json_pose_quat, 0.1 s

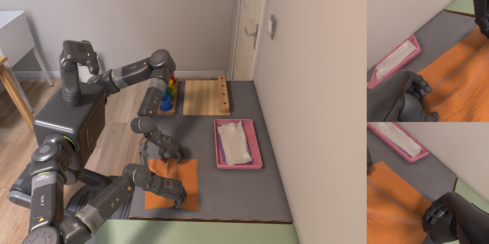R 496 -211 38, 1 6 -100, 97 23 2, 0, tips 15 45 121, 20 59 125, 4 57 124, -13 54 122, -27 56 109. L 452 -21 15, 1 -3 -100, -100 -9 -1, 41, tips 15 -19 124, 21 -75 125, 4 -75 125, -12 -75 122, -28 -78 109. Base. Camera 633 -726 891, -12 73 -67, 99 14 -4
{"right": {"position": [0.496, -0.211, 0.038], "rotation": [0.015, -0.620, -0.784, -0.026], "gripper": 0.000, "thumb": [0.015, 0.045, 0.121], "index": [0.020, 0.059, 0.125], "middle": [0.004, 0.057, 0.124], "ring": [-0.013, 0.054, 0.122], "little": [-0.027, 0.056, 0.109]}, "left": {"position": [0.452, -0.021, 0.015], "rotation": [0.009, 0.738, -0.674, 0.016], "gripper": 0.041, "thumb": [0.015, -0.019, 0.124], "index": [0.021, -0.075, 0.125], "middle": [0.004, -0.075, 0.125], "ring": [-0.012, -0.075, 0.122], "little": [-0.028, -0.078, 0.109]}, "base": [0.000, 0.000, 0.000]}

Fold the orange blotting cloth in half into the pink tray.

{"right": {"position": [0.496, -0.211, 0.037], "thumb": [0.019, 0.068, 0.110], "index": [0.020, 0.043, 0.119], "middle": [0.004, 0.052, 0.121]}, "left": {"position": [0.452, -0.020, 0.013], "rotation": [0.009, 0.738, -0.674, 0.015], "gripper": 0.042, "ring": [-0.012, -0.073, 0.122], "little": [-0.028, -0.075, 0.109]}}
